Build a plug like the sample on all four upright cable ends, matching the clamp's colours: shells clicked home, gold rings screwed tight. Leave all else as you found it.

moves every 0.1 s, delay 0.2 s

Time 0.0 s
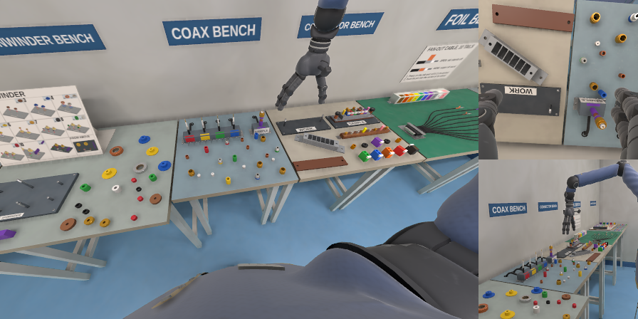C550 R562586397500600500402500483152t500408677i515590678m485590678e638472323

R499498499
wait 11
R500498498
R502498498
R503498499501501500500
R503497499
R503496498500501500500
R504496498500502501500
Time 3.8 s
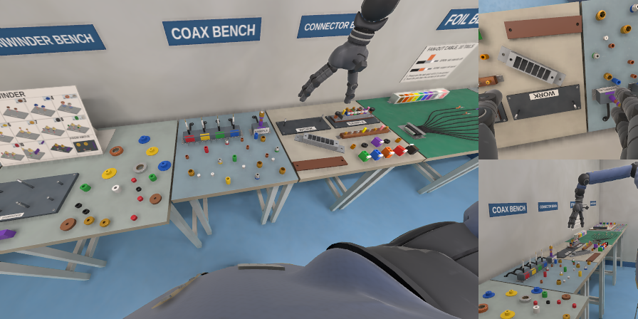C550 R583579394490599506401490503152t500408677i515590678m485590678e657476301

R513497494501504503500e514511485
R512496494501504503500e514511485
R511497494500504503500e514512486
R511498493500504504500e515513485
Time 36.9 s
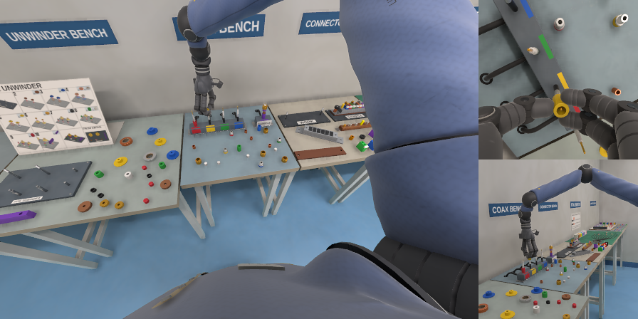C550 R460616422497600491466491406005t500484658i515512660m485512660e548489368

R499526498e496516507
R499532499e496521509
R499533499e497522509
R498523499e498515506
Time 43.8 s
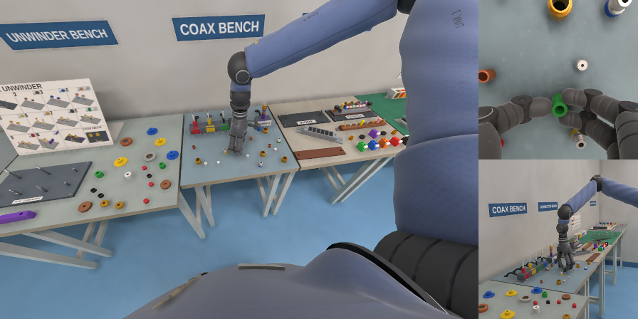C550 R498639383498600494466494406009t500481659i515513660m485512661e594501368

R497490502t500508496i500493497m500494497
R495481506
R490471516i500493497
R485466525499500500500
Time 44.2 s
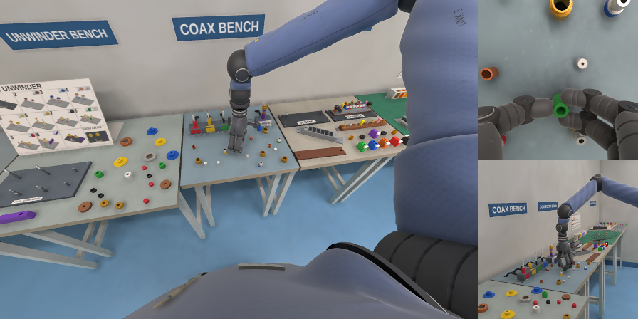C550 R498637384498600494466494406005t500484658i515512660m485511659e594500367

R480465531t500508496i500492497m500493497e480484498
R480468533499500500500i500492496e477485499
R479469534t500509496
R479470535499500500500i500491496m500493496
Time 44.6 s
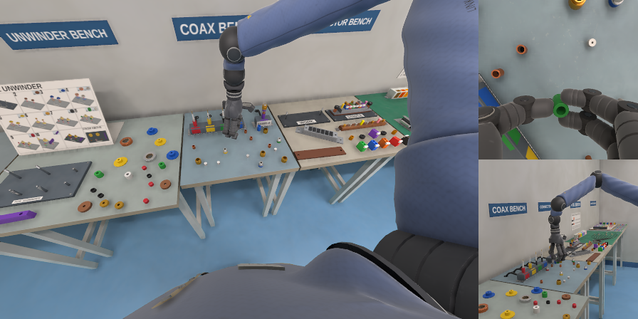C550 R492623395497600493466493406005t500484658i515512660m485511660e589494366

R478471536t500509495
R478473536t500510495m500492496
R479475533500500500500t500511494i500490494m500491495e469493501
R482479528e471494501
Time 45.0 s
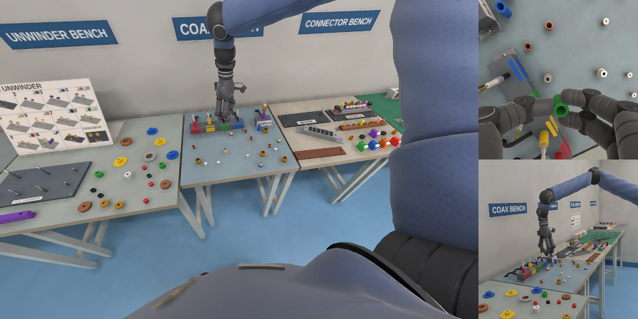C550 R483612410497600491467491406005t500484658i515512660m485511660e579489366

R487484520e479497501
R491489513e485499501
R495495506
hold
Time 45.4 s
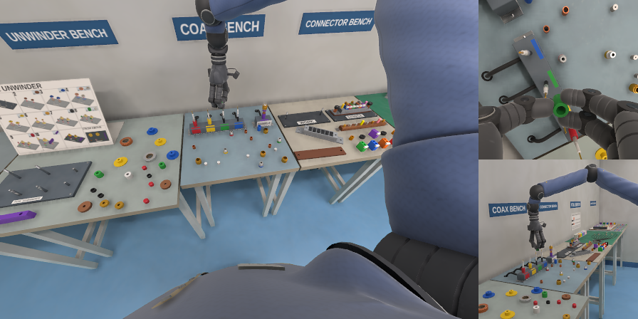C550 R477604421497600491466490406004t500484658i515512660m485511659e568486366

hold
hold
R502500502
R504502505
R504503506
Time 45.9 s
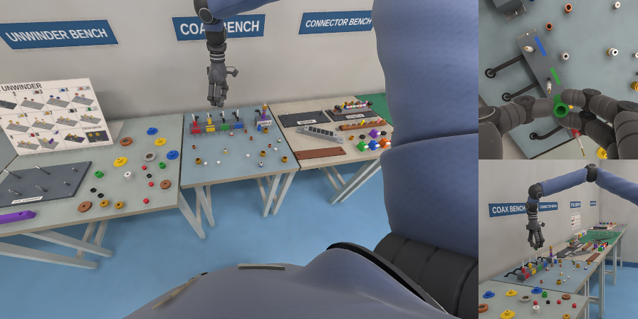C550 R476603422497600491466491406004t500484658i515512660m485511659e565486366

R503504505
R502505502
R500505500
R499505499
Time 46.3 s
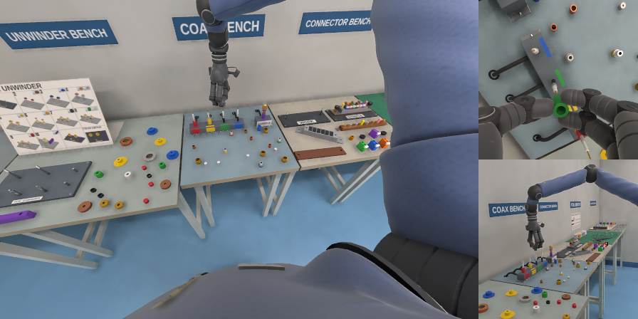C550 R478605425497600491466491406004t500484658i515512660m485511659e566487367

R499506498
R500509498
R500512499
R500516499
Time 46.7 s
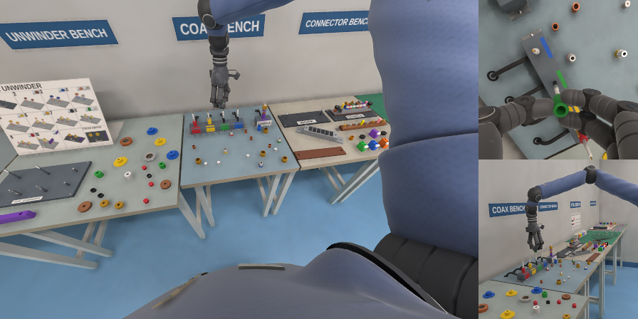C550 R478608425497600491466491406004t500484658i515512660m485511659e566489368

R499518499
R499519499
R499520499e498513506
R499522498e498514506
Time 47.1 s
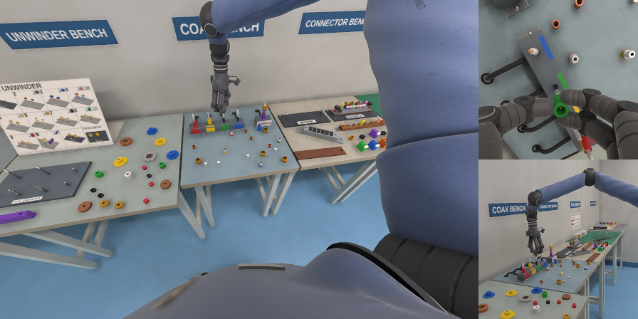C550 R478615425497600491466491406004t500484658i515512660m485511659e566493370

R499521498e499515506
R499520499e500515506
R498519499e499515506
R498515499e498512505
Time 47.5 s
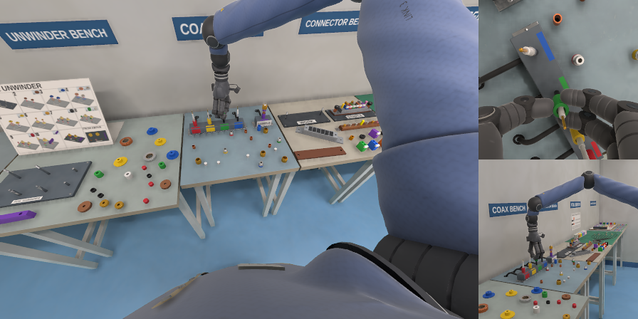C550 R479623425498600491467491406004t500484658i515512660m485510659e565497372

R499510499e499510504
R499506499e499507503
R499508499e499508503
Re499508503
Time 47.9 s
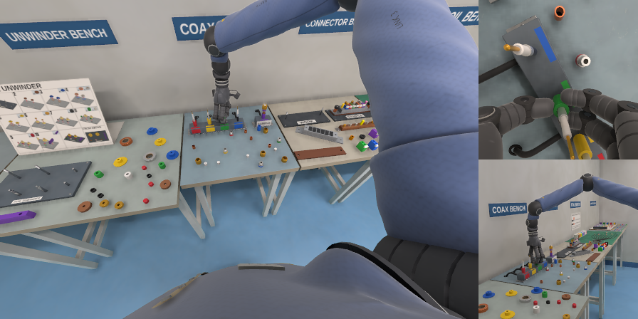C550 R478629425497600491466491406004t500485658i515512660m485510659e565501373

hold
hold
R499504499t500506497i500494498m500496498
R499501499t500500501i500499500m500499500
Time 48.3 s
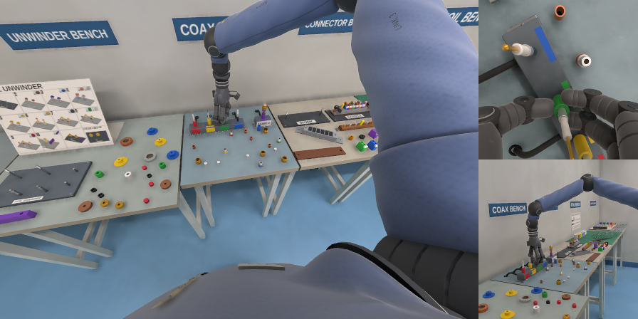C550 R478630426497600491467491406004t500485657i515512659m485510658e565502374

R499500499t500498500i500501500m500501500
R499499499t500497500i500503500m500502500
R499498499500501501500t500496500i500504500m500504500
R499496498t500492501i500509501m500511501
R499485498500500500500i500511501m500513501
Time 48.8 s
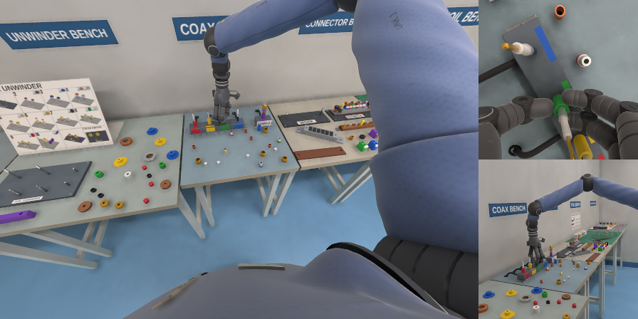C550 R478630425497600491467491406008t500483657i515514659m485512658e565501374

R499472499m500510501
R499460499i500503501m500504501e497478491
R499456499m500500501
R499462499
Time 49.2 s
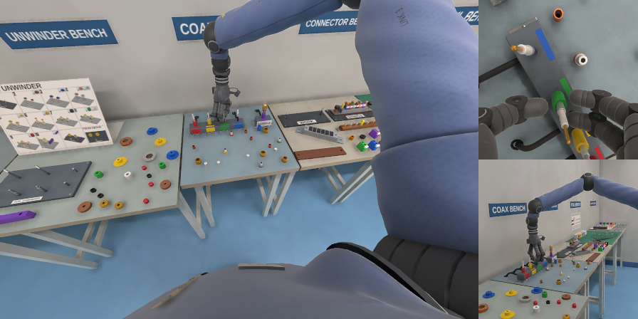C550 R478625425497600491466491406026t500475658i515524660m485524659e566499372

R499474499
R500487499
R500495499
hold
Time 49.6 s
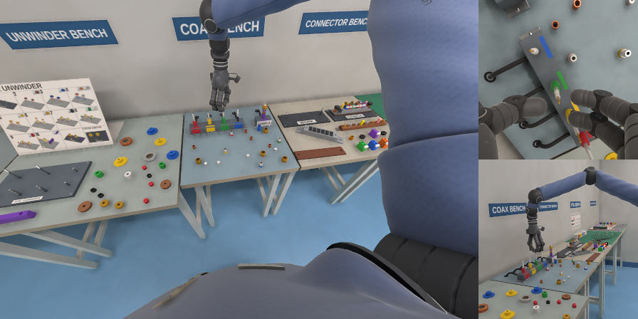C550 R478610425497600491466491406027t500474658i515524660m485524660e566490369

hold
R499487499500505500500t500497501i500503500m500504500
R499474499501511500500
R499459499501513500500t500497500m500503500
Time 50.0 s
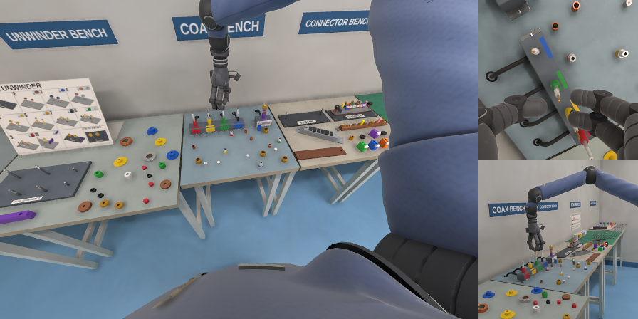C550 R478609425497600491466490406027t500474658i515524660m485524660e566489368

R500451498500513499500e500480489
R503445498500513499500e500476486
R508446497500513499500e505477486
R522456496500513499500e517481486
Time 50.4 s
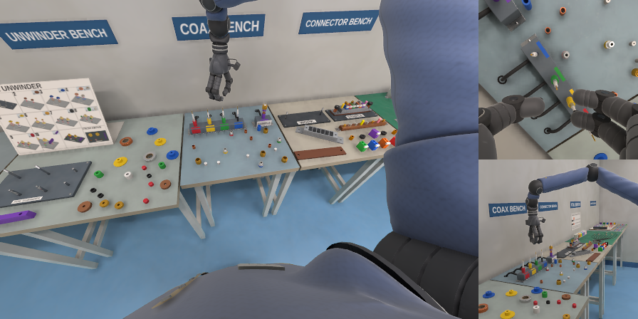C550 R479594425495600492451491413034t500471659i515527661m485527660e569483365

R536470496500514499500e526478481
R547492495500514500500e536488484
R548510494500513500500
R545526495500513499500
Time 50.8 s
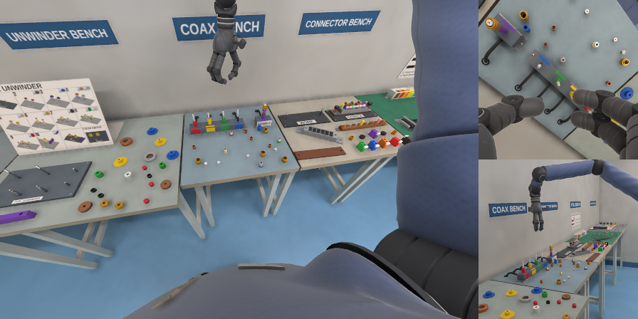C550 R487576424495600494435492424034t500471659i515527661m485527660e576473357

R541534495500513499500
R536540495500513499500
R532541495500513499500
R529544495500513499500
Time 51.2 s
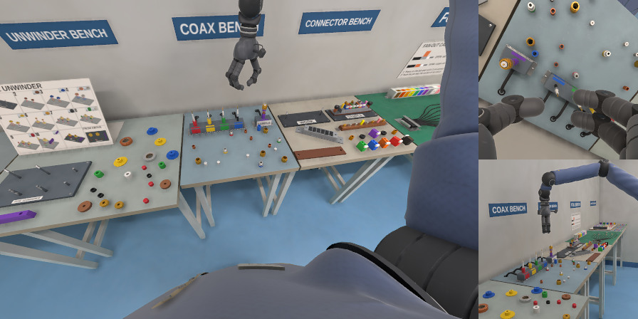C550 R506585422494600495422492439034t500471659i515527661m485527660e594477355

R526546496501513499500
R522549496501513500500
R518549497500514500500
R512546498500514499500
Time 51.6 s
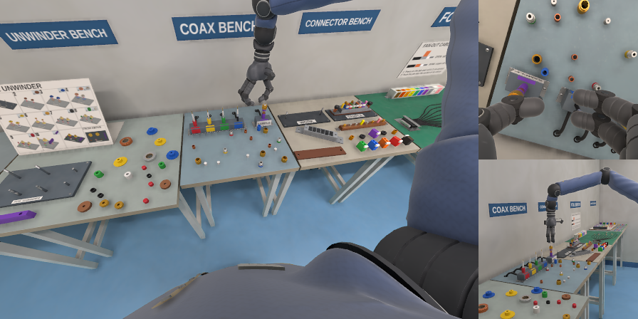C550 R519604421494600497411493454034t500471659i515527661m485527660e607490357

R507542498501512499500e506526509
R503532498501507500500e504518506
R501521498e502514505
R500509498
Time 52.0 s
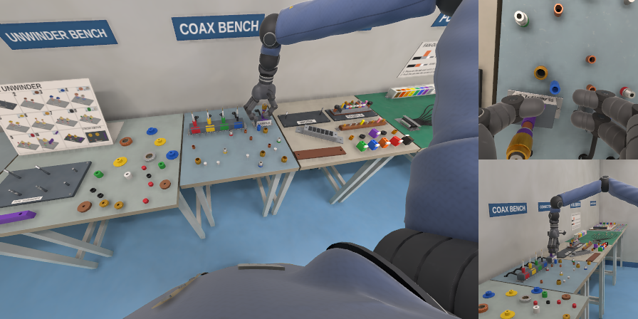C550 R525624420494600498404494472034t500471659i515527661m485527660e613502360

hold
hold
hold
hold
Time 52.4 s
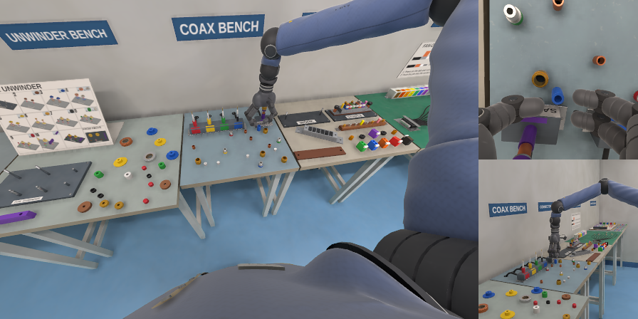C550 R526631420494600498404494474034t500471659i515527661m485527660e614506361

hold
R500506499t500507500i500494500m500495500
R500513499
R500516499m500495500
R499515499i500494500m500495500
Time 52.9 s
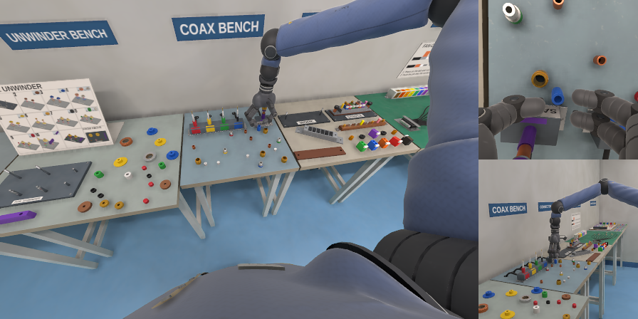C550 R526632420494600498404494474028t500474659i515524661m485525660e614506362

R499511498t500502500i500494500m500495500
R500507498t500502500i500494500m500495500
R500503499t500503500i500494500m500495500
Rt500504500i500494500m500495500
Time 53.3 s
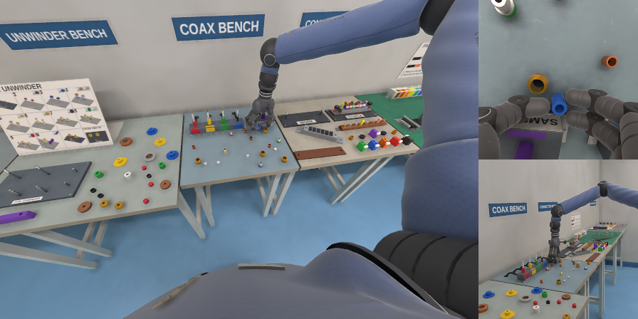C550 R526638420494600498404494474017t500479659i515517661m485519660e613510363

Rt500504500i500494500m500495500
Rt500504500i500494500m500495500
Rt500499500i500500499m500495500
Rt500502498i500497498m500498499
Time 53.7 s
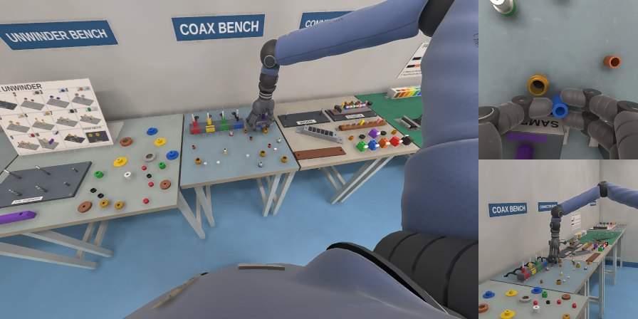C550 R526639420494600498404494474009t500482659i515512661m485514660e614511363

Rt500507495i500494495m500496496
Rt500510495i500492496m500495496
R499497499t500508496i500494497
R499490498t500508496i500493497m500494497
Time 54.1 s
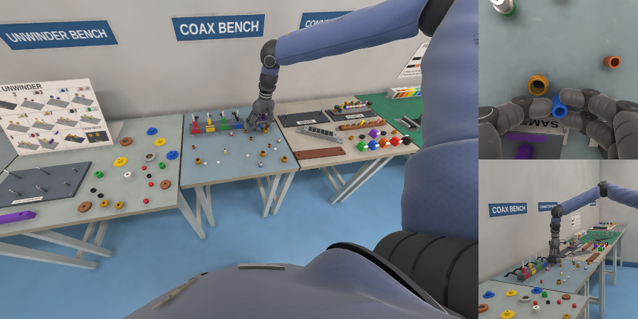C550 R526639420494600498404494474006t500483658i515510660m485512660e614511363

R499481498e499490497
R499471499500494500500
R499462500500486500500m500493497
R500457499500483500500
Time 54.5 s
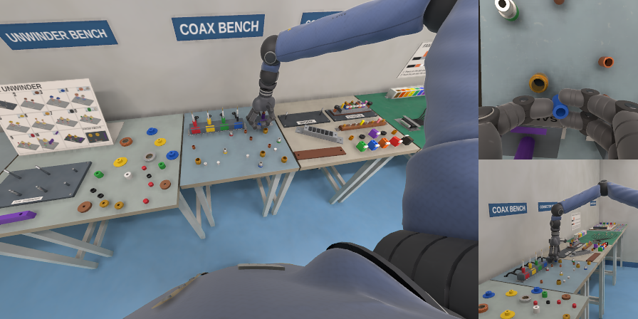C550 R526635420494600498404494474005t500484658i515510660m485512660e614509362

R499455500500482500500t500509496m500492496e495475491
R499455500499482500500t500510495i500492496m500491495e493473491
R497456500499483500500t500511495i500491496e491474492
R487461501499483500500t500511494i500491495e484478497
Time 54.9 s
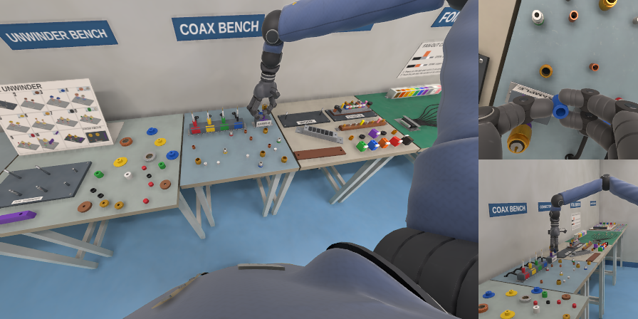C550 R526617420494600497413493451005t500484658i515510660m485512660e614499358

R476469502500483500500e473482503
R465478505500483500500e464486508
R459487505499483500500e459491511
R457493506499482500500t500507496i500494497m500493496
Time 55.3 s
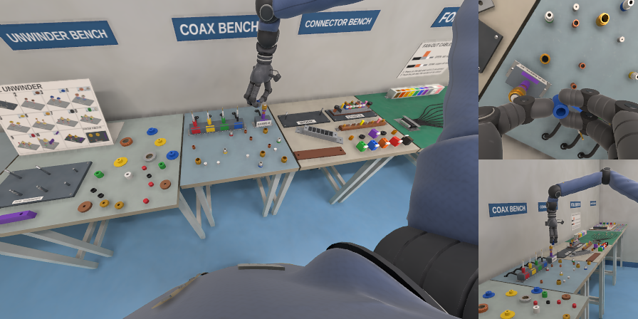C550 R519603421494600495428492431005t500484658i515509660m485512660e607488356

R458497506500482500500
R464501504500483501500i500493497
R471505502500483501500t500509495i500492496m500491495
R481506502500483500500t500510495
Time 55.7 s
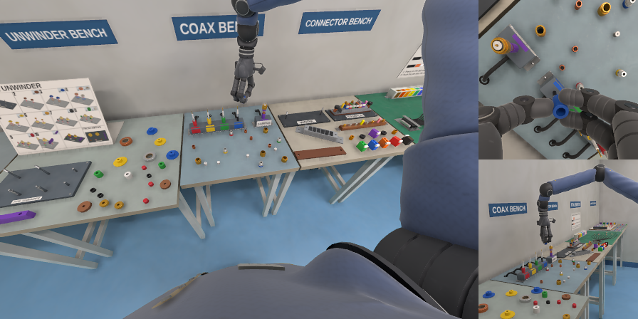C550 R502600424496600492449491415005t500484658i515510660m485512660e590484361

R488506501500484500500t500507496i500494497m500493496e480500505
R494503500500490501500t500508496i500493497m500492496e489500503
Rt500509495i500492496m500491495
Ri500493496
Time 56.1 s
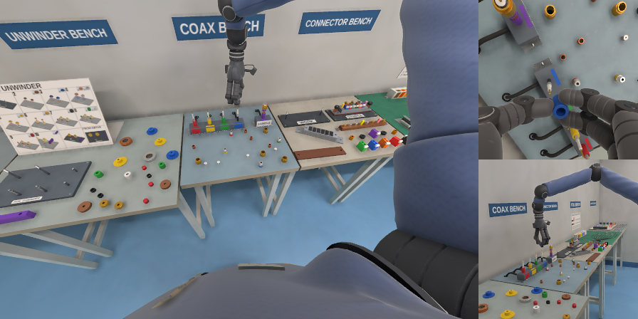C550 R495603425498600491470490405005t500484658i515509660m485512660e579484363

Rt500507497i500494497m500493496
R499499499
R501500502
R504502505t500507496
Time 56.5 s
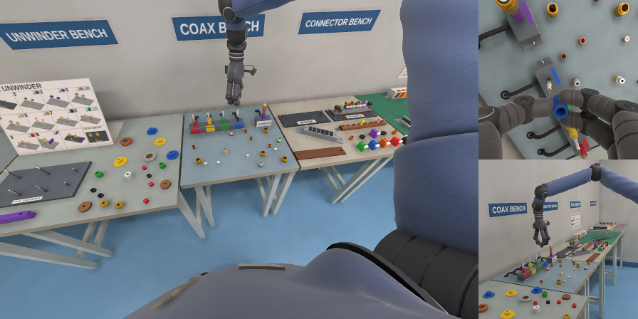C550 R495603425497600491471490405005t500484658i515509660m485512660e578484363

R505503506
R504504504
R501504502
R500505500
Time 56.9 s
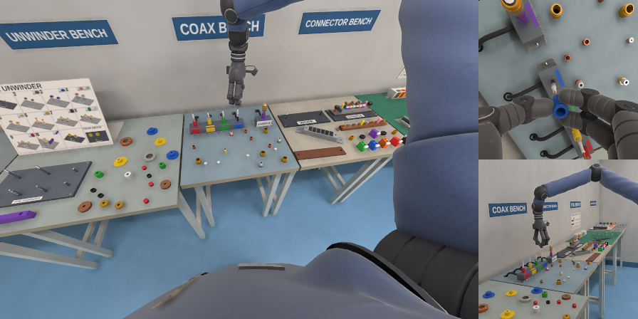C550 R497605428497600491471490405005t500484658i515509660m485512660e579485364

R499506499
R499507498
R499509499
R499511499e501516508
